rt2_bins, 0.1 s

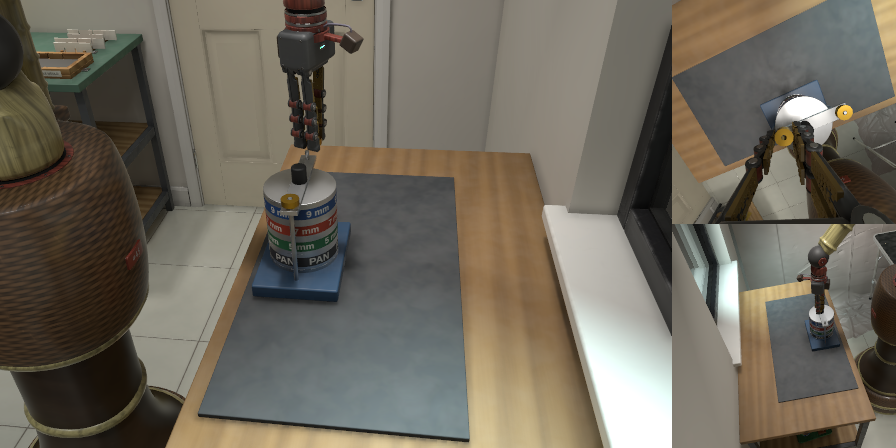R 525 94 261, 1 -1 -100, -36 -93 0, 27. Base. Camera 696 -813 709, -12 81 -57, 99 13 -3

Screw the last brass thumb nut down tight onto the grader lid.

0 123 137 124 130 128 148 255 128 128 128
